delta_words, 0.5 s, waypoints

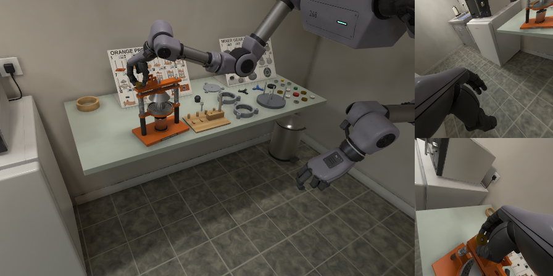R -244 431 952, 0 100 -1, -92 1 39, 20, tips 14 28 124, 22 64 125, 5 61 124, -12 42 56, -27 39 52. L 345 531 547, 8 98 19, 96 -12 25, 59, tips 15 -9 124, 24 -84 125, 5 -84 126, -11 -40 66, -27 -37 60. Base. Camera 1479, 3 58 81, 100 -6 0

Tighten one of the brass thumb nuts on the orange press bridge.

R left 3 up 1 near 1 tipaway 1 cw 60 close 15t505518495i499492497m500495498r500500500l500501499 L left 1 tipaway 0 close 1t500500500i500500500m500500500r500499499l500500500 B500500500
